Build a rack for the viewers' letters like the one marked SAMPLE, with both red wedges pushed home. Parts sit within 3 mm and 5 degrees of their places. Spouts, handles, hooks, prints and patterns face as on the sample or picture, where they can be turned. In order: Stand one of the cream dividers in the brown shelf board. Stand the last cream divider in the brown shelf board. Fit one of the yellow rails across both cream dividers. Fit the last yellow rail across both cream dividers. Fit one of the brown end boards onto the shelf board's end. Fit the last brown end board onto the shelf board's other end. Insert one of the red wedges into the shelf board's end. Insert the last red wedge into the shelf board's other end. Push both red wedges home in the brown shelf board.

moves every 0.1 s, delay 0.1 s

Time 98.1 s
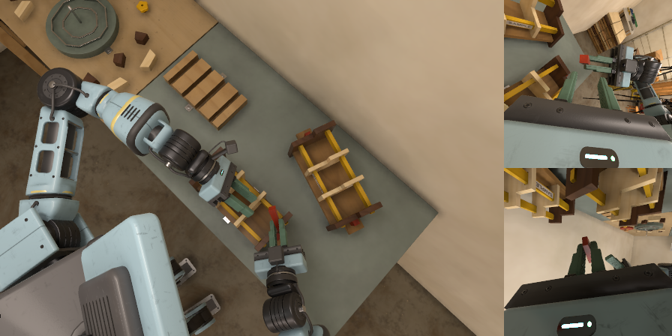C576 R513717273499542591405527486011e544718156 L498709281574545450486439422039e389690343

R493491503 L493487508492493494500
R499498501501501500500 L496491505494496496500
L498496502
hold
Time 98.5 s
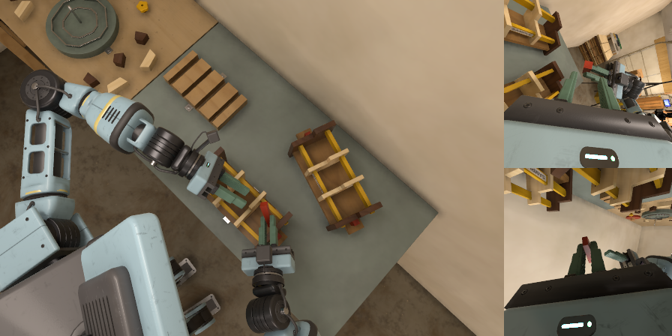C576 R509712274503535594404527492011e543720160 L495704285583532454488430429039e380691343

R500500500 L500500500500500500500
hold
L501500499
L508504496500500499500
L515508492
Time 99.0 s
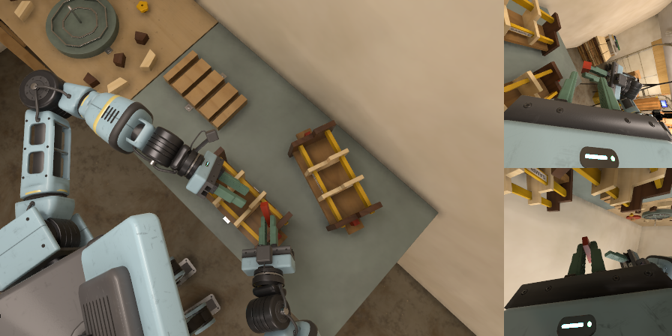C576 R509712274503535594404528492011e543720160 L495704285583531454487430430039e380692343

L520510489500500499500
L522510488
L518508490499500499500
L513505493e516503499
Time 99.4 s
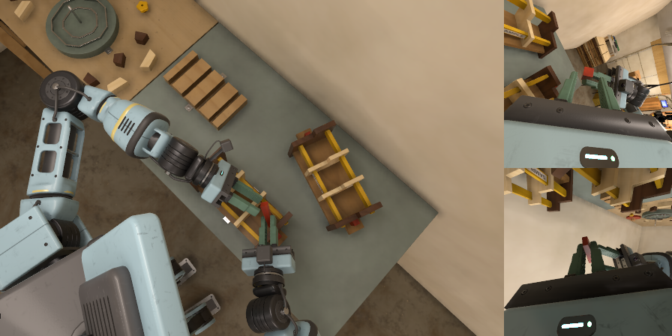C576 R510712274503535594404528492011e543720160 L505708280583530454486430430039e392695343

L506502496
hold
hold
L500500501500500500461
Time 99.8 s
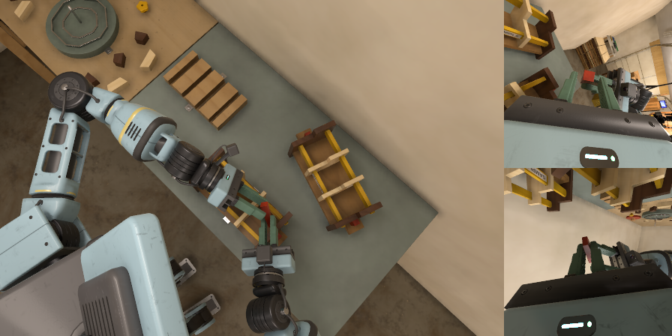C576 R509712274503535594404528492011e543720160 L506709278584529454486429431039e394694343

hold
hold
hold
hold
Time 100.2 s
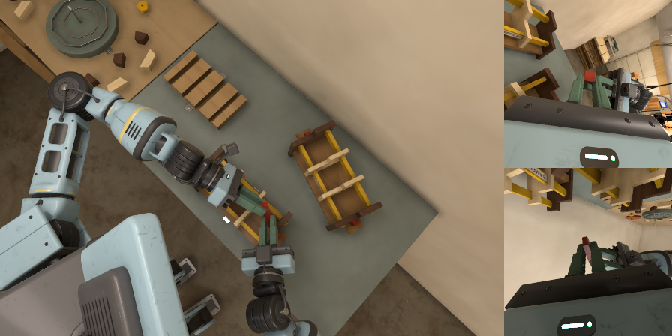C576 R509712274503535594404528492011e543720160 L506709279584529454486429431017e394694343

hold
hold
hold
R500500500500500500527
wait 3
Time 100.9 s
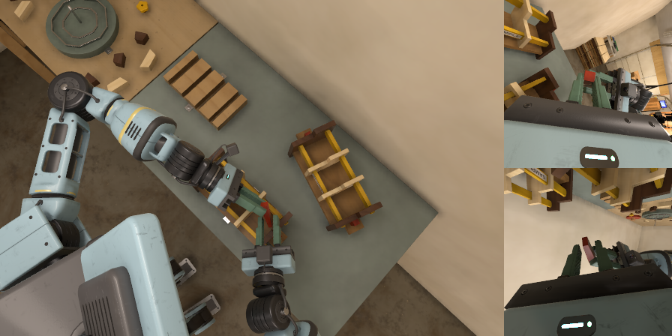C576 R509712274503535594404528492039e543720160 L506709279584529454486429431017e394694343

L500500500
hold
R500498496
R500495487
R500492476499500500497
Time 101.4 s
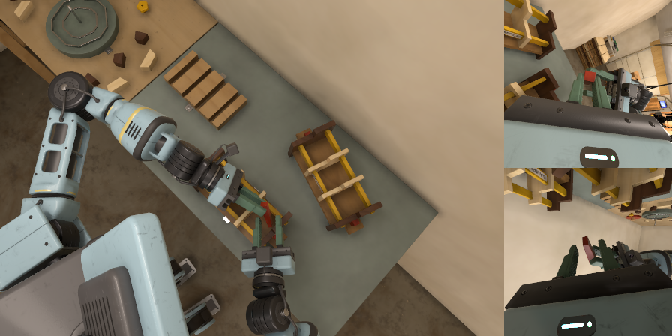C576 R509711272503535594404528492038e543719158 L506709279584529454486429431017e394694343

R500491467498499499500
R502497472494497498500 L497502503502500500500
R504509487488495497489 L492507508506499501500
R506517499484494497479 L485512516510499502500
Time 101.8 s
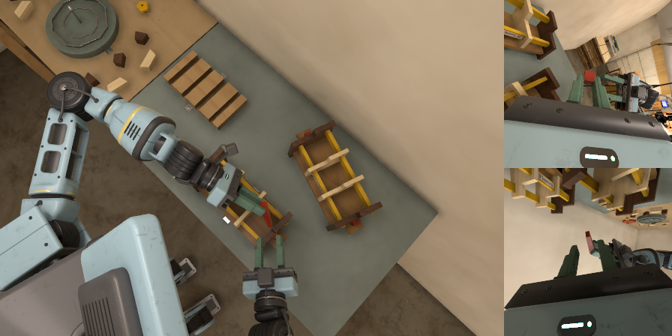C576 R510711261500543590405529486024e544713149 L505710280584531455487432428017e392694343

R506519502483494496500 L477516524514500502500
R507518501484493496494 L471515529516501503500
R507518500483493496500 L467512532518502504500
R507518500483494496500 L467506533518504504500
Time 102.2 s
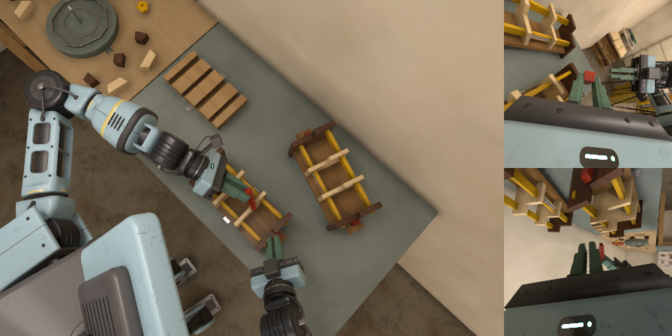C576 R513719262495564577409529470007e546707153 L493716292582544463488450414017e377692343

R507518500483494496500 L466500534517506504500
R508517500484494496494 L465496535517507505500
R508517499484494496500 L463493535516509505500
R508517499484494496500 L463493534514511504500
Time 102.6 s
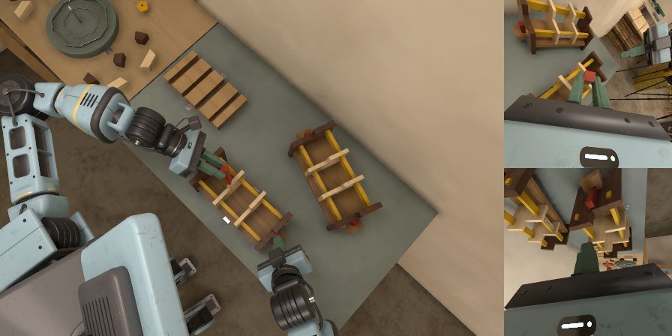C576 R517726262493581558414525455000e546703161 L477715307574559467482471406017e361691339

R507517499483493496500 L463496534513513504500
R507516499483493496500 L465506533513514503500
R508516499484494496500 L469519529511515502500
R507517498484494496500 L476533521509516502500
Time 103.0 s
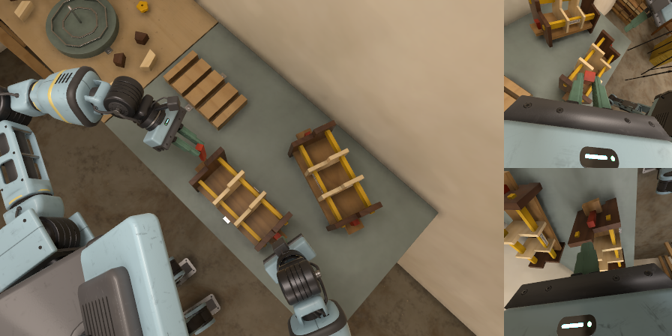C576 R519733261493592539420518443000e546701169 L463716319566567465466485407017e353692335

R506517498483494496500e496491524 L485543513508517500500
R506517498483494496500 L492549507507517498500
R505516497484494496500 L496550502506517497500
R501517500487495496500 L501547497505515497500
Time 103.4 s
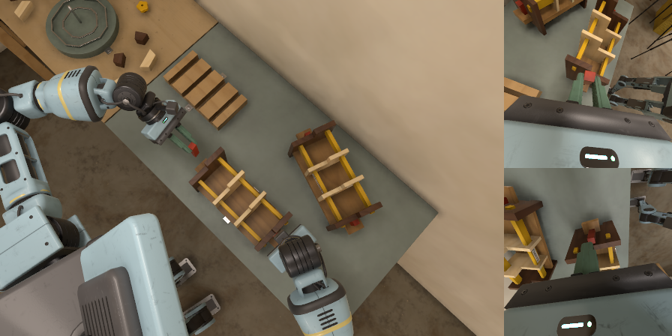C576 R522740261496599515427507432000e544698179 L457734323556570456443494418017e350694334

R496519505491497497500 L507541492504512497500e516504508
R492519508494498499500 L510532489502507498500
R491517509 L511522488
R492510508 L508513491
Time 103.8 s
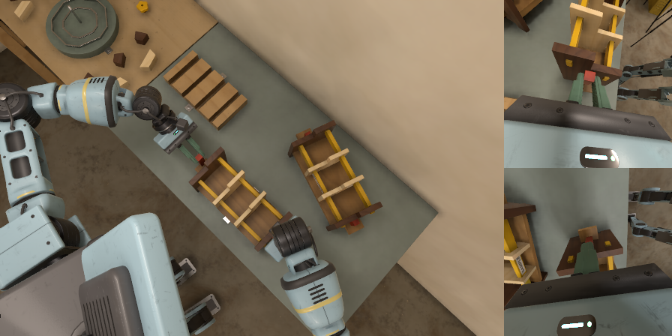C576 R519749263498600502430500428000e541700189 L461751319552570451432500427017e357697337

L504505495
hold
hold
hold
R500501500 L499502500500501500500
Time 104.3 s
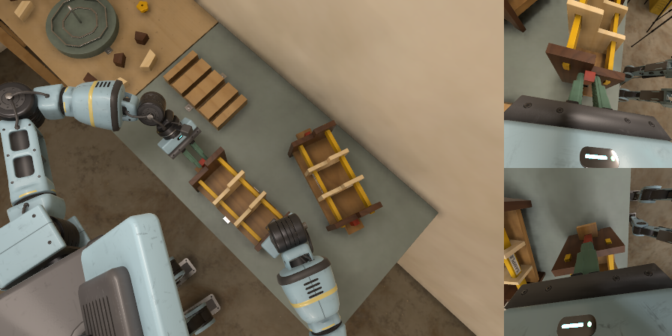C576 R518750264498600502430500429000e540701190 L462753318552570451432500427017e358697338

L499504500500502500500
R500500500 L499505500500502501500
L500506500
L500507500
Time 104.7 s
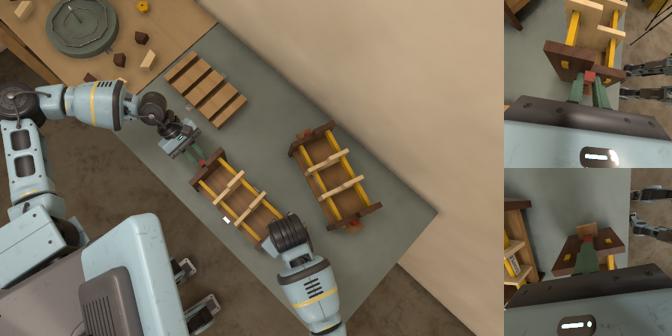C576 R518750264498600502430500429000e540701190 L461754318550571450430499429017e359698338

L501507500
L501506500
L500505500
L500505500
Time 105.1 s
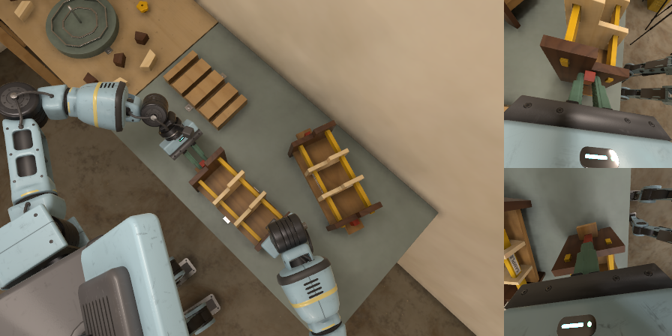C576 R518750264498600502430500429000e540701190 L462757318550570450430499429017e360698338

hold
hold
hold
R500502501501501500500 L500501500
R500503502 L500500500500501500515
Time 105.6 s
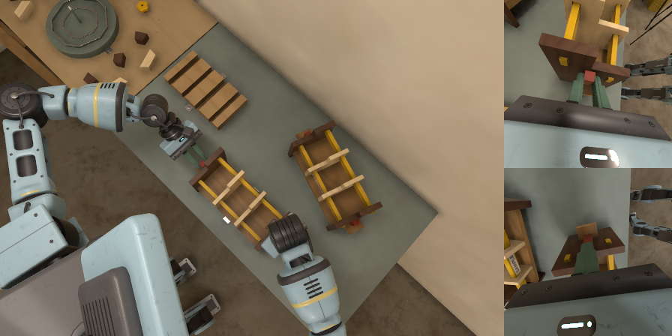C576 R518750264498600502430500429000e540701190 L462757318550570450430499429017e360698338

hold
hold
hold
L499498500
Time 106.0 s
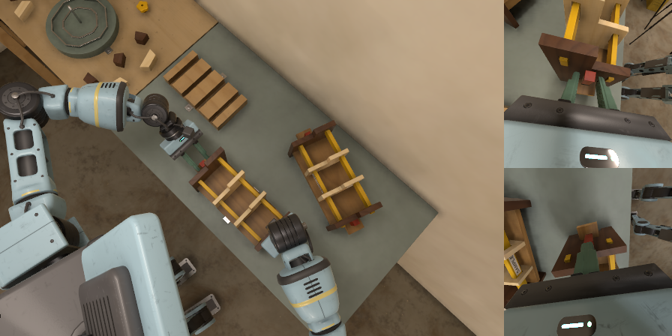C576 R518751265498600503429501429000e540702190 L462757318550570449429499429032e360698338

L499490501
L499483502501500500500
L499482501503500502500
L499485501505500505500
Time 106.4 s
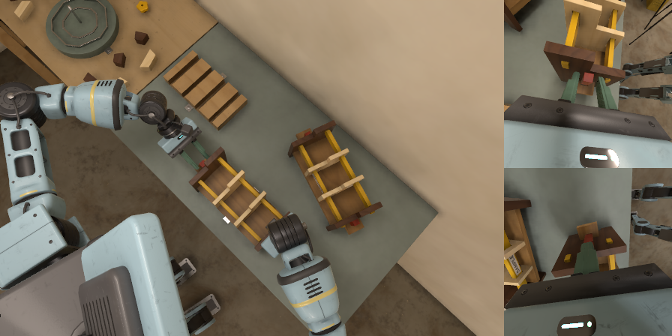C576 R518751265498600503429501429000e540701190 L461751318549572451429500429032e359697338

L500493500508500509500
L500500499511500511500
L500503499512500512500
L500503499513500513500e521491506
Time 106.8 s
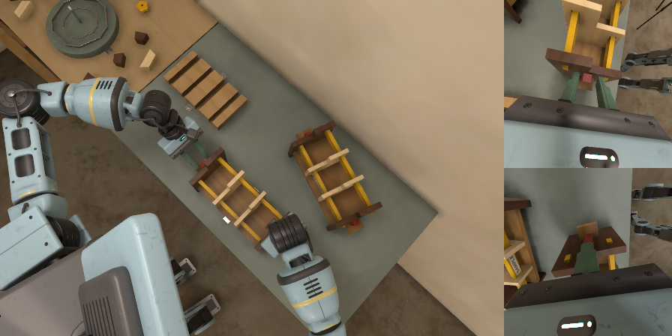C576 R518751265498600503429501429000e540701190 L461750318539583461430500429032e362695339

L500503500513500513500
L501503500513500513500
L500504500512500513500
L500502500513500512500
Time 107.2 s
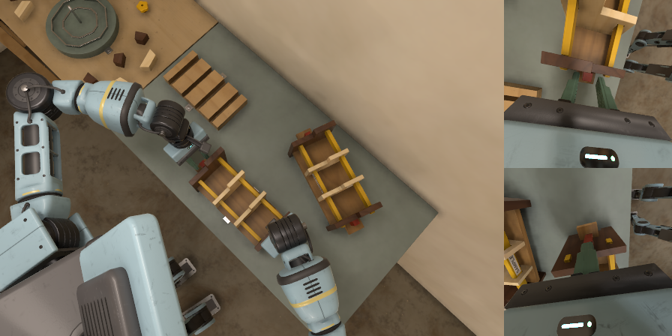C576 R518751265498600503429501429000e540701190 L461751318522595478430499429032e372692342

L500501500513500512500
L500501500511500511500e527489502
L499501500508500509500
L499500500506500506500
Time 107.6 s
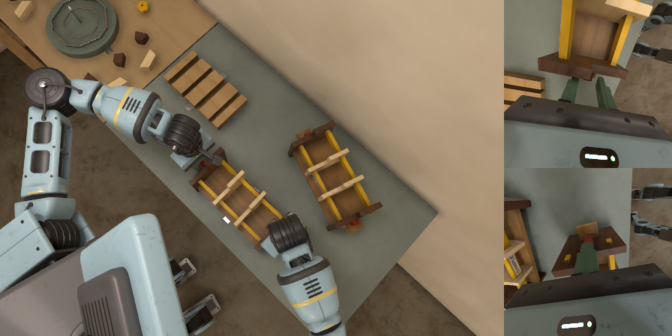C576 R518751265498600503429501429000e540701190 L461752318504600496430500429032e386688343

L500500501503500503500
L500500500
hold
L500500500500500500468
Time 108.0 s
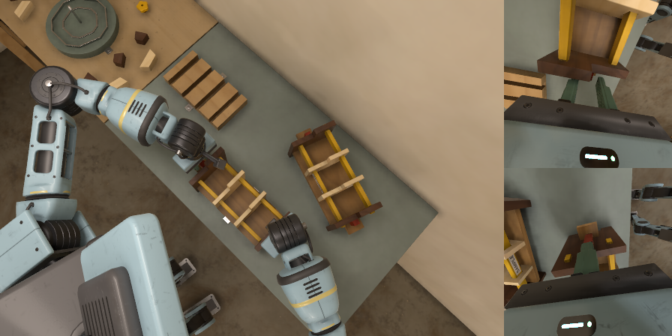C576 R518751265498600503429501429000e540701190 L461752318501600498430500429032e388687343

hold
hold
hold
hold
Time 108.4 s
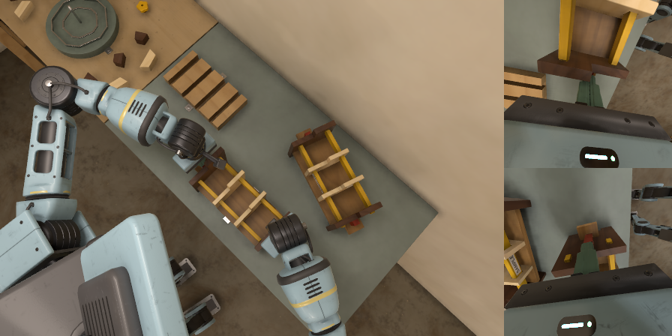C576 R518751265498600503429501429000e540701190 L461752318501600498430500429000e388687343

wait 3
R499504500 L500505500
R498508501 L500509499501499500500
R498510501 L501511499
R499509501 L500512499
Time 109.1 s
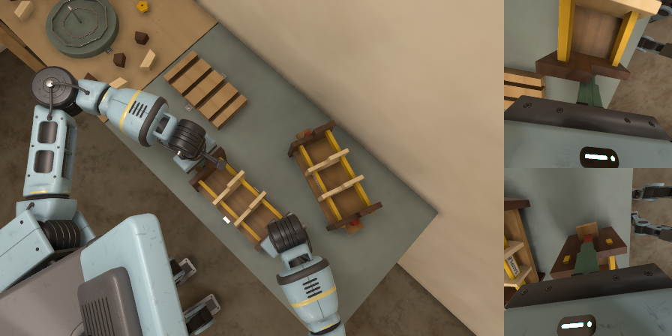C576 R517753265498600503429501429000e540702190 L461753318502600499430501428000e388688343

R500512500 L500515501
R500515501 L500518501
R501516500 L501518500
R501518500 L500518500
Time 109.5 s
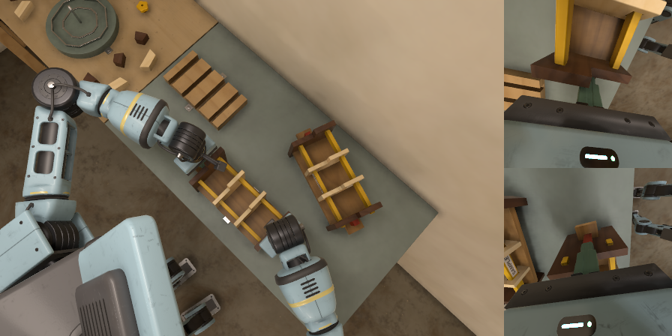C576 R517755265498600504429502429000e540704190 L461756318502600499431501428000e389689343

R501518500 L500518500
R501518500 L501518500
R501518500499500500500 L501517500
R501519500 L501517500
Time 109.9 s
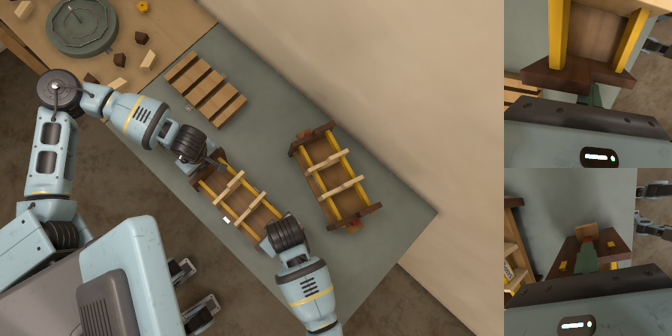C576 R517758265498600504429502429000e540706190 L461760318502600500431501428000e389691343

R501519500 L500515500
R501519500
hold
hold
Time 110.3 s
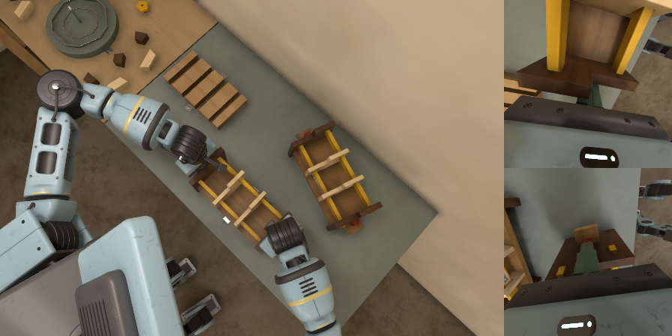C576 R517760265498600505430502429000e540707190 L461760318502600500431501428000e389691343

R500508500499500500500e500499500 L500507500
R500502500500500500500 L500501500499500500500
R500499500501500502500 L500498500498500498500
R500497500502500503530 L500496500497500497530
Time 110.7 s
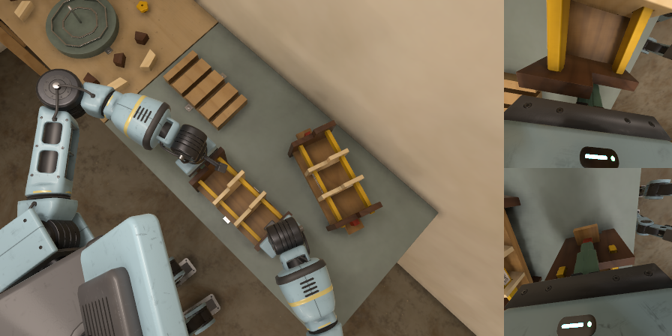C576 R517760265497600505430502429000e540706189 L461760318503600498430500428000e388691343

R500496500
L500499500499499500500
hold
hold
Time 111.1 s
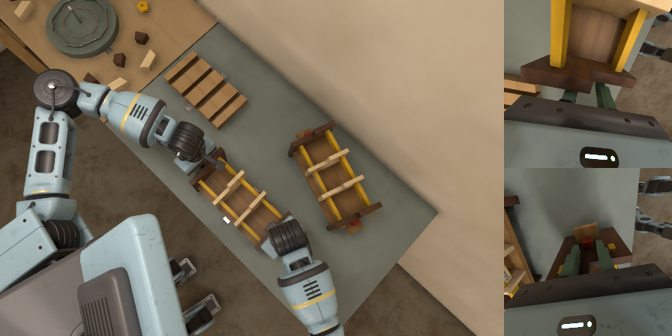C576 R517759265495600507430501429030e540706188 L461759318505600496431500428030e386691343

hold
R500502500500500501500
R500506500501500502500 L500505500498500498500
R500509500503500503500 L500509500497500497500
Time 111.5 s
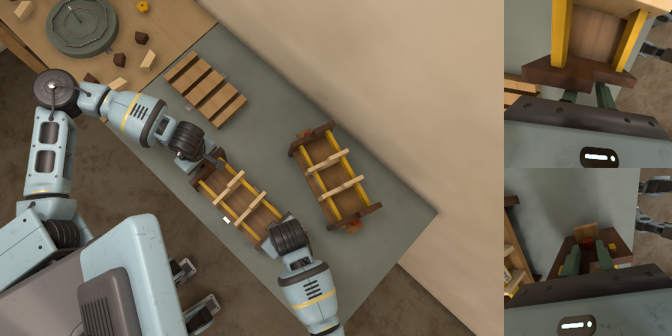C576 R517760265494600507430501429030e540707188 L461760318506600495431500428030e386691343

R500511500503500503500 L500511500497500497500
R500510500503500503500 L500510500497500497500
R500506500 L500506500
hold
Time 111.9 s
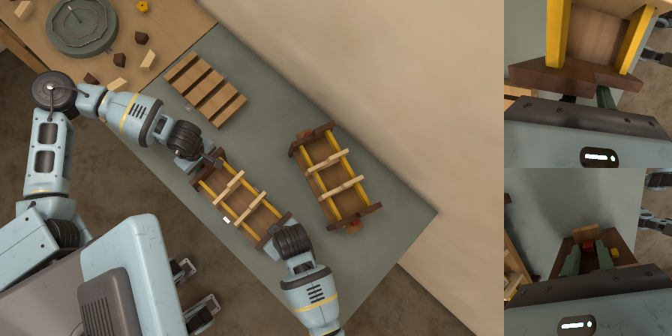C576 R517763265490599511430501429030e541710185 L461763318510599491431500427030e383693343

R500501500
R500501500500500500470 L499501500500500500470
hold
L500501500
hold
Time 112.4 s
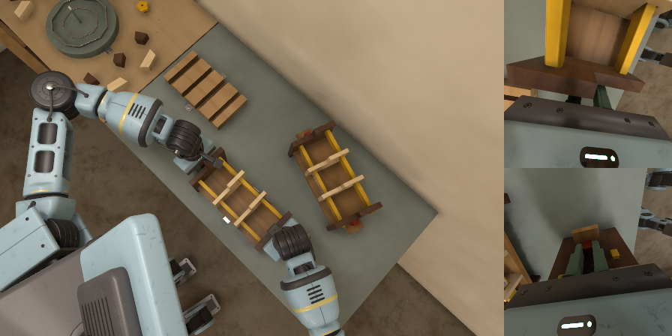C576 R517763265490599511430501429017e541710185 L461763318510599491431500427017e383693343

hold
R500499500 L500499499
R500498500 L500498499
R500497500
hold
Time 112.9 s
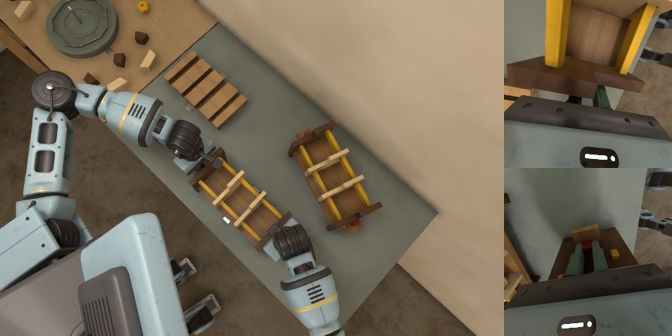C576 R517763265490599511430501429017e541710185 L461763318510599491431500427017e383693343

L500498500
L500498500
R499499500
L500500500
R499500500501501501517 L500502499500501500517
hold
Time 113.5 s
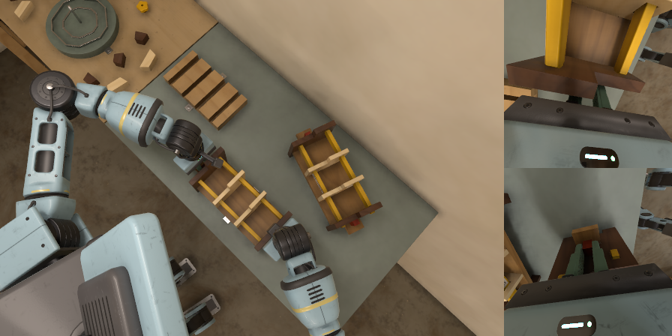C576 R517763265490599511429501429017e541710185 L461763318510599491431500428017e383693343

hold
L499502501
R500500500 L499500501
R501494499 L498493501
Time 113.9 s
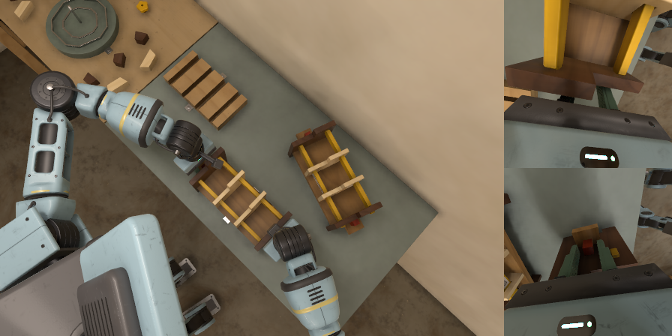C576 R517763265489599512429501430034e541710184 L461763318510599491430500428034e383694343

R502485498500500500504 L497485502500500500504
R505477494 L494477506e491489499
R509470491499500500510 L492470509500500500510
R513465487 L487465512
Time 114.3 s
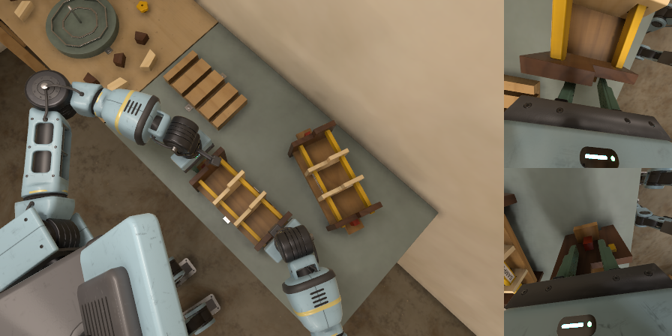C576 R519755263489599512429501430045e543706182 L459756320510599491431500428044e379690343

R516463485500500500508e506478485 L484464515500499500508
R516466485 L484466515
R515469487500500500504 L486469514500500500504
R511477489 L489477510
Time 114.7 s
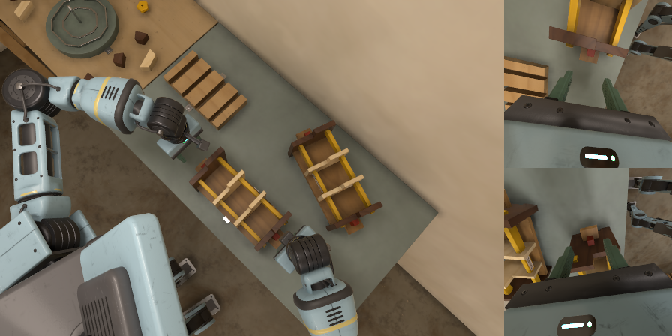C576 R525740257490599512429501430060e545698176 L453741326510599491431500427060e370687341

R507483493 L493484507
R504492497 L497492504
hold
hold
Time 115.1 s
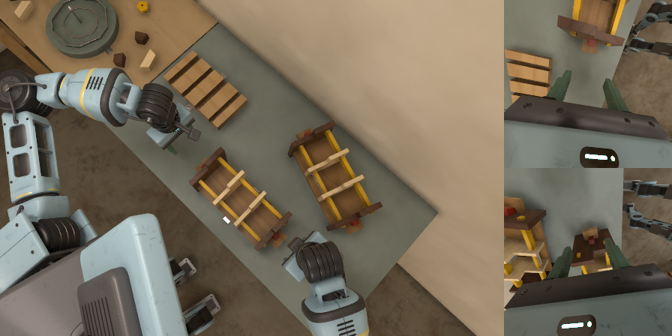C576 R528734255489599512429501430060e545696175 L450735328510599491431500428060e368686340

R500500500 L500500500
hold
hold
hold
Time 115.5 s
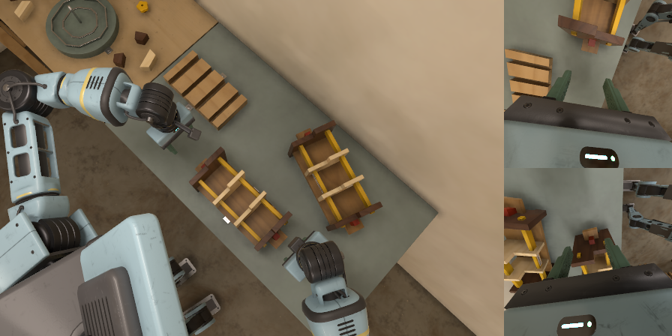C576 R528734255489599512429501430060e545696175 L450735328510599491431500428060e368686340

hold
hold
hold
hold
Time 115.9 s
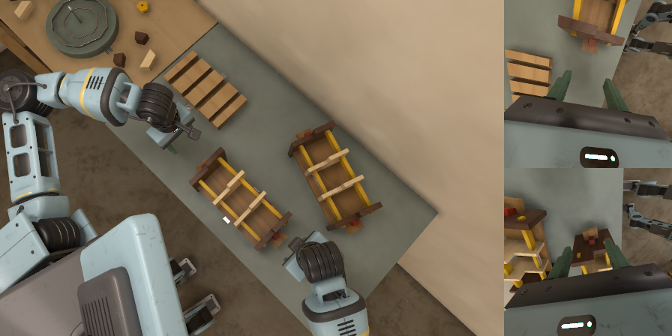C576 R528734255489599512429501430060e545696175 L450735328510599491431500428060e368686340

done
